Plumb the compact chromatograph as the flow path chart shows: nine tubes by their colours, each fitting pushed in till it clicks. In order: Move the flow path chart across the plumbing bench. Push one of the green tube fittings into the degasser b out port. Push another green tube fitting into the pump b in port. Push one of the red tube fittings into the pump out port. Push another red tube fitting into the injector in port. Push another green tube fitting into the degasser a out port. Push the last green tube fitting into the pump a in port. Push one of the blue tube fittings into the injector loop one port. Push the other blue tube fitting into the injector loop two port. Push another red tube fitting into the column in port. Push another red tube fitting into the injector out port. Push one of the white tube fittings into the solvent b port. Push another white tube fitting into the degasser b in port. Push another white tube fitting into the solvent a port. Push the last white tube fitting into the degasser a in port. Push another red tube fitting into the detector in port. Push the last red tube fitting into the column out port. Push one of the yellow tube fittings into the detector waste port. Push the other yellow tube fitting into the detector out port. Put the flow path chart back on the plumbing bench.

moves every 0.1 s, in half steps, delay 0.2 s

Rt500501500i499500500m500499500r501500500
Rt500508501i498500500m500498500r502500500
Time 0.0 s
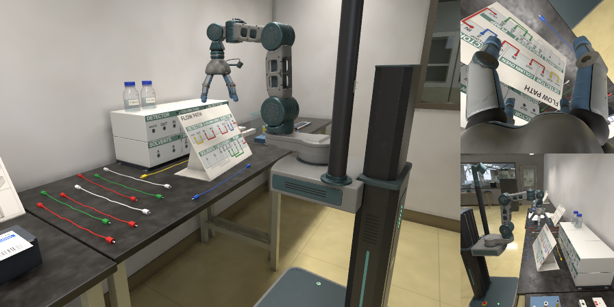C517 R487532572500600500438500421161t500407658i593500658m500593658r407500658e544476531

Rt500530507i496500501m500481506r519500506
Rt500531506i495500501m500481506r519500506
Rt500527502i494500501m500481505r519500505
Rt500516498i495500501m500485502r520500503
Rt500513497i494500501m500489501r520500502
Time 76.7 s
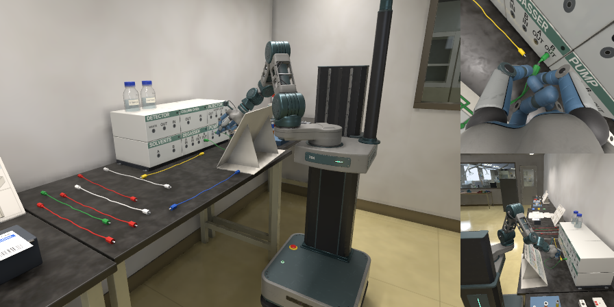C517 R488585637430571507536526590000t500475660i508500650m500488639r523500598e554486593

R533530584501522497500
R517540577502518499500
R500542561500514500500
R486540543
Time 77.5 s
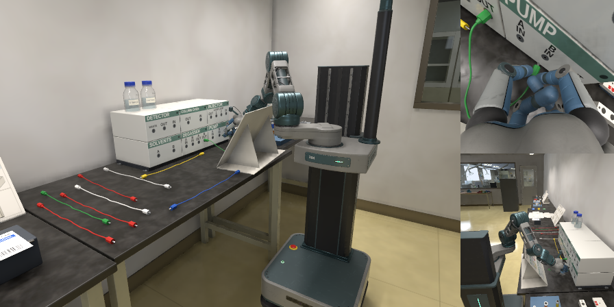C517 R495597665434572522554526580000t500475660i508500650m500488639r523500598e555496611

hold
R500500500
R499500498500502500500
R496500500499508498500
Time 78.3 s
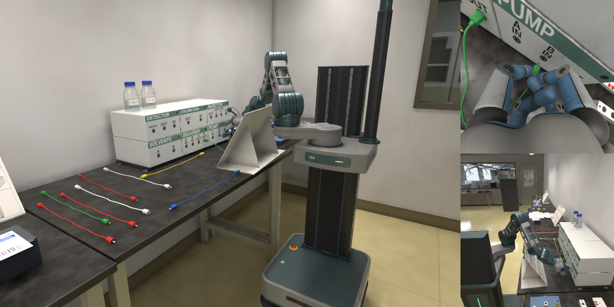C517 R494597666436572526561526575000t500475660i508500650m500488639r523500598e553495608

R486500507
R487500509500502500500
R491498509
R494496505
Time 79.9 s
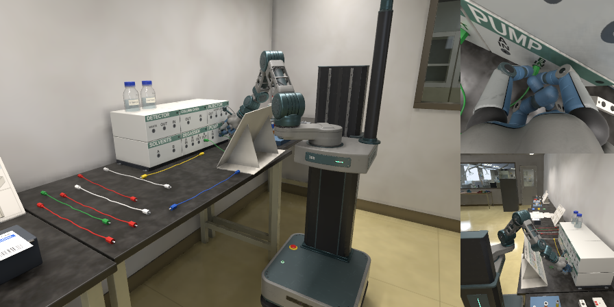C517 R490596668440573533569526568000t500476659i508500650m500488639r523500598e549495606

hold
R499500503500500500500
R504500495
hold
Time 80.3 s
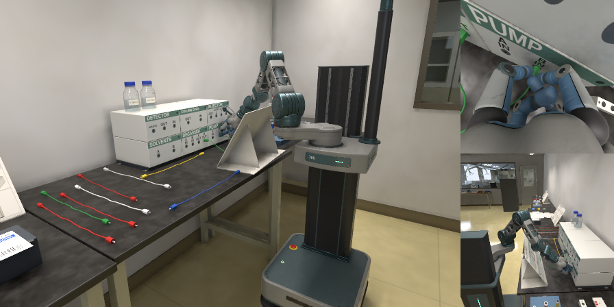C517 R490596668440573533569526568000t500476659i508500650m500488639r523500598e549495606

hold
hold
Rt500486498i485500489
Rt500490496
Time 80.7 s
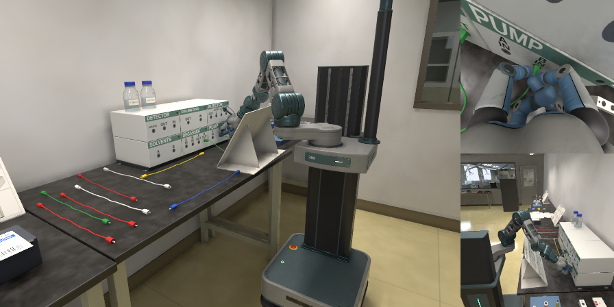C517 R490596668440573533569526567000t500477659i509500651m500489640r523500598e549495606

Rt500490496
R502500499t500483499
Rt500489502
Rt500495502
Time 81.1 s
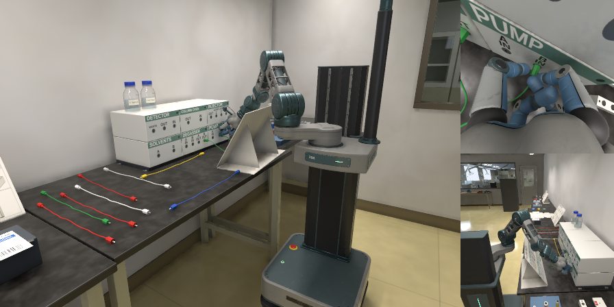C517 R490596668440573533569526567004t500466655i507500650m500488639r523500598e549495606

Rt500502501
hold
hold
hold
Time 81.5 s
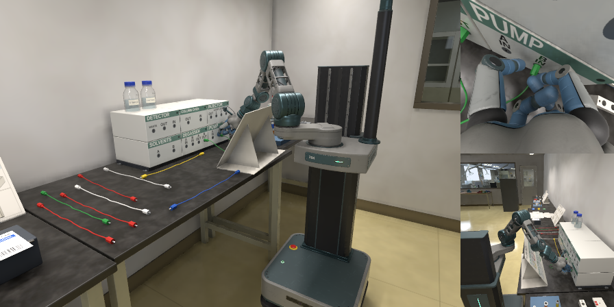C517 R490596668440573533569526568011t500458657i507500649m500488639r523500598e549495606

R511484490498500496500
R519466476496500493500
R518454457493498486500
R510456441487498480500
R497462429483496473500
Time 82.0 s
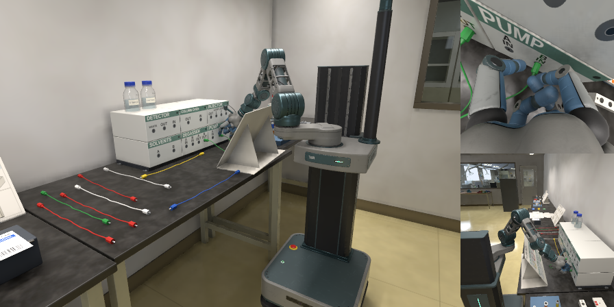C517 R493592665443576532570525567011t500458657i507500649m500488639r523500598e550490599

R490470424482496466500
R487476423482496465500
R487482423482498466500
R487488428482498466500
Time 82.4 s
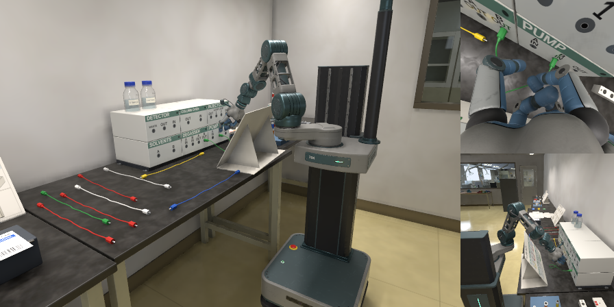C517 R493585650459589521572517567011t500458657i507500649m500488639r523500598e547484585

R486492430483496468500
R488496443486496473500
R492498459490498480500
R495498478494500488500
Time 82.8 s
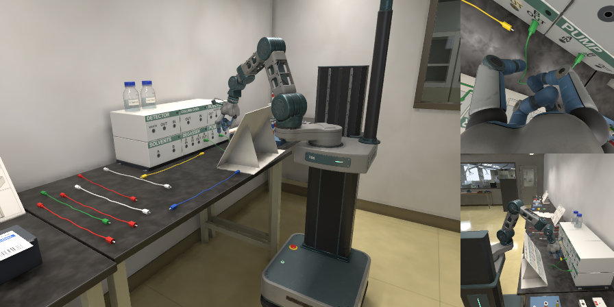C517 R492583635479597510573508567011t500458657i507500649m500488639r523500598e543483578

R497500490
hold
hold
hold
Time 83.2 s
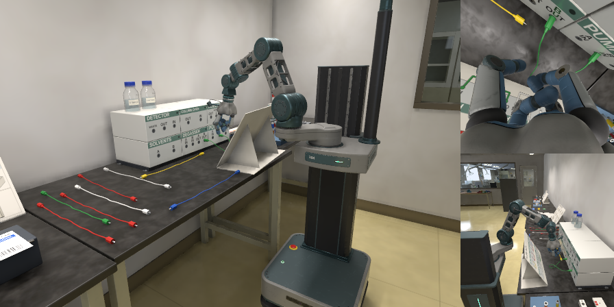C517 R491583630487599507574505567011t500458657i507500649m500488639r523500598e541484578

R501500502 B502500501
B507500501
B516500500
B524500499
B532500499
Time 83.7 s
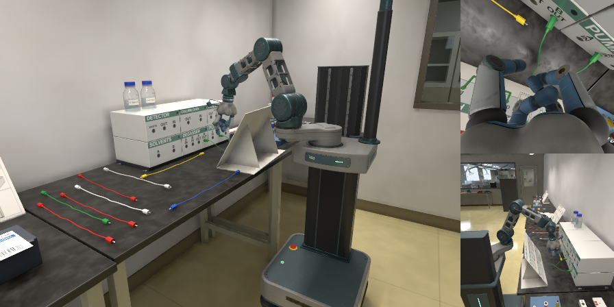C517 R490583629487599506574506567011t500458657i507500649m500488639r523500598e539484575

B540500499
B547500499
B552500499
B558500499
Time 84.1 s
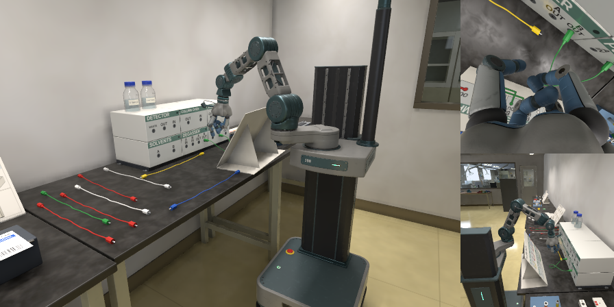C517 R482583616487599506574506567011t500458657i507500649m500488639r523500598e530484561

B562500499
B565500499
B568500499
B570500499
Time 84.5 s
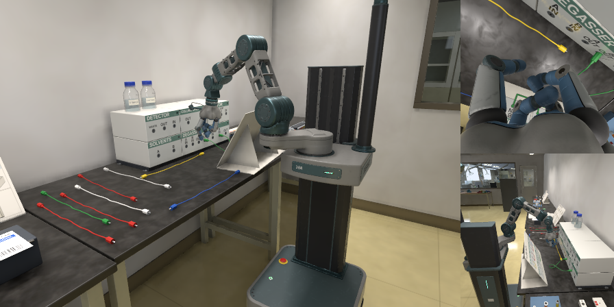C517 R467583594487599507574505567011t500458657i507500649m500488639r523500598e515484539

B570500499
B568500499
B566500499
B564500499
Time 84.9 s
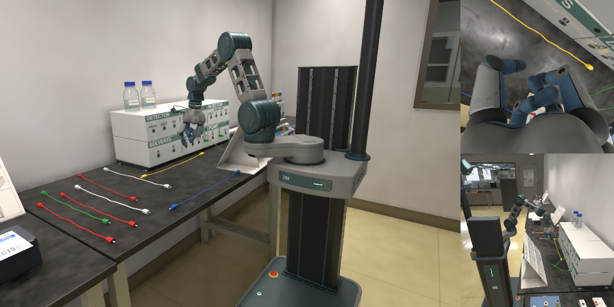C517 R451583569487599507574505567011t500458657i507500649m500488639r523500598e498484513

B560500499
B555500499
B550500500
B543500500
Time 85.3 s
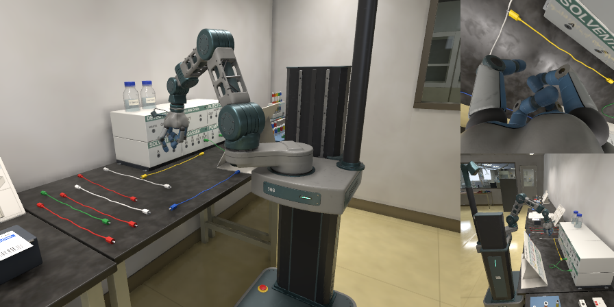C517 R435583546487599507574505567011t500458657i507500649m500488639r523500598e483484491

B536500500
B529500499
B520500499
B512500500
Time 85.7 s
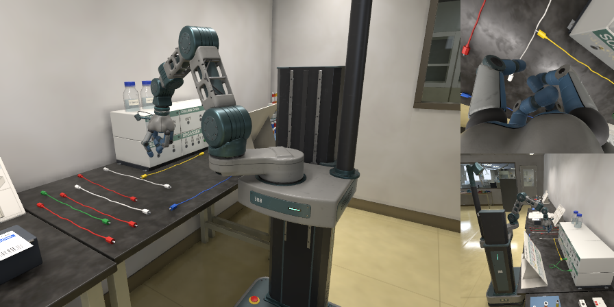C517 R426583532487599507574505567011t500458657i507500649m500488639r523500598e474484478

hold
hold
hold
hold
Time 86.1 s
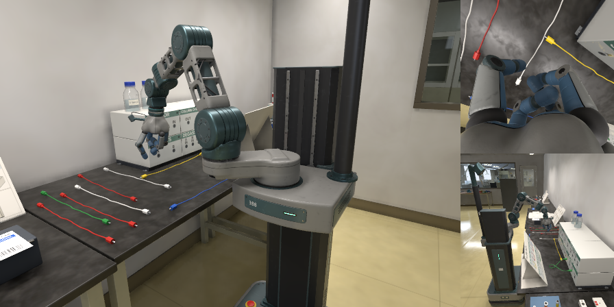C517 R423583528487599507575505566011t500458657i507500649m500488639r523500598e472484475

hold
hold
R480500504502500504500
R455500508504498507500
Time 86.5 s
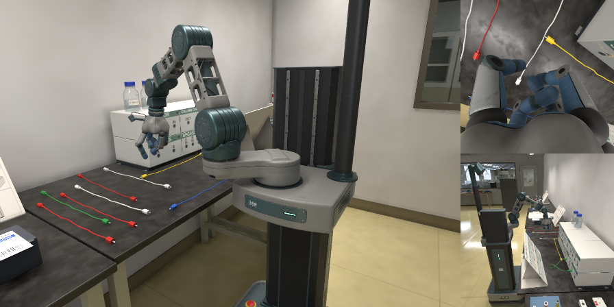C517 R423583528487599507574505567011t500458657i507500649m500488639r523500598e472484475

R428502513507498512500
R412502517508498516500
R401502519509498518500
R398502521510496519500
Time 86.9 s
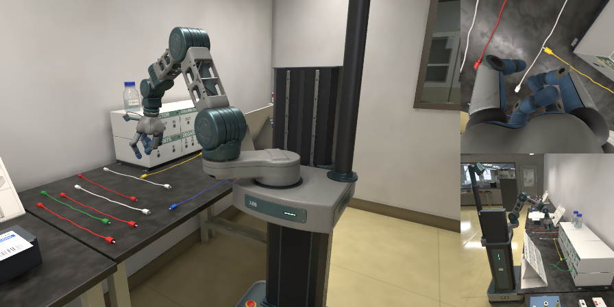C517 R412583530481598510573508567011t500458657i507500649m500488639r523500598e468487478

R396502521509496520500
R397502523509498520500
R395504524510498519500
R394506522511498521500
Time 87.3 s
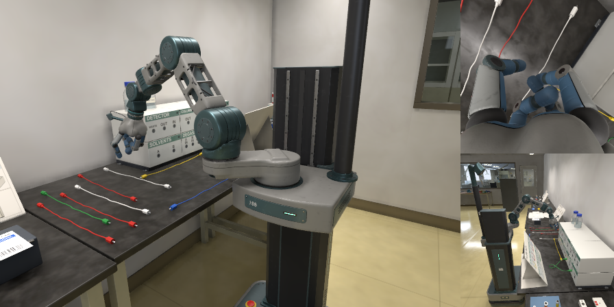C517 R390583534468594514571513570011t500458657i507500649m500488639r523500598e459493482

R396514521510496524500
R399522522510496524500
R400532521510496524500
R405540521511498526500
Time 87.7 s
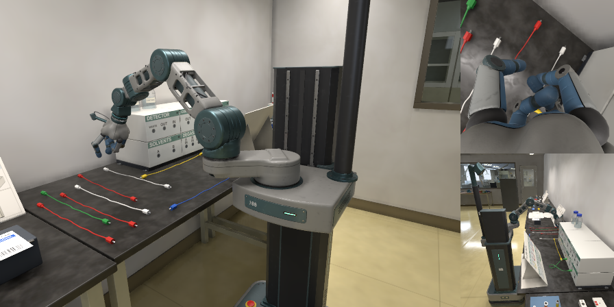C517 R368586539455587520567518572011t500458657i507500649m500488639r523500598e450503487

R411548520511498526500
R422552519510498524500
R446554513509498518500
R470548507507498512500
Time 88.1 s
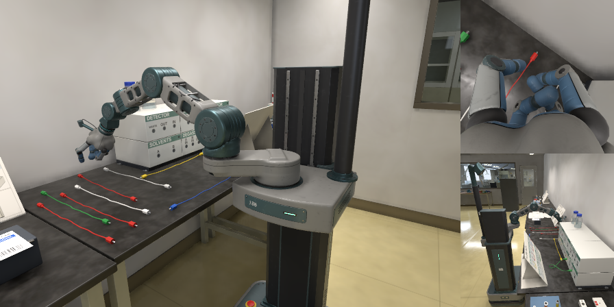C517 R348594543442577524562524575011t500458657i507500649m500488639r523500598e441518492

R488528502
hold
R501500502
R503500501501500502500
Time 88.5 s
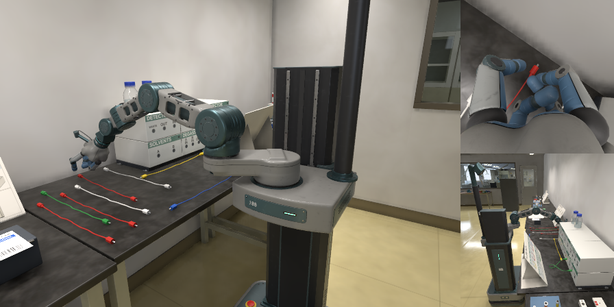C517 R342602544436572526560525576011t500458657i507500649m500488639r523500598e439524493

hold
hold
hold
R492516506500502500500
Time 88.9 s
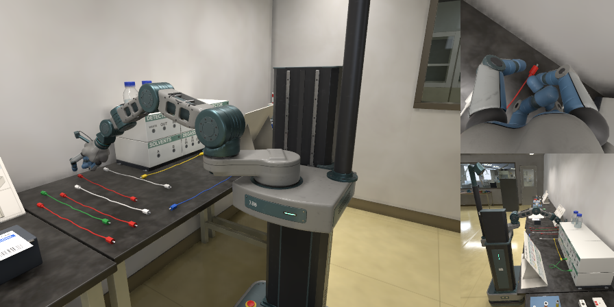C517 R342602544435572526560526576011t500458657i507500649m500488639r523500598e439524493

R487534514500504500500
R489540513498504501500
R494532510
R497524504
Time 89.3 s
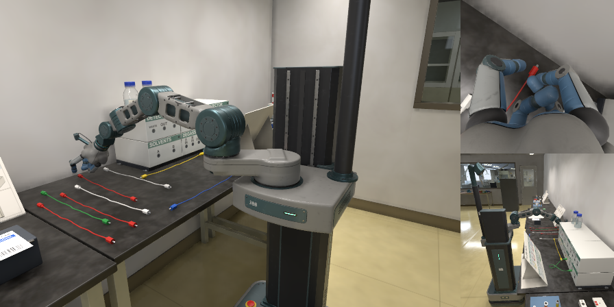C517 R340607546436572527561526575011t500458657i507500649m500488639r523500598e438530495

R500522500
R500512500
R500504500
hold
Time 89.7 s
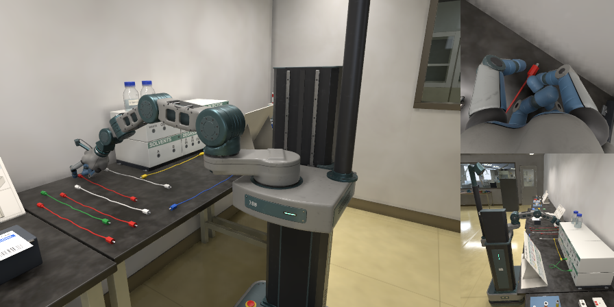C517 R340612546436572527561526575011t500458657i507500649m500488639r523500598e437534495

hold
hold
hold
hold
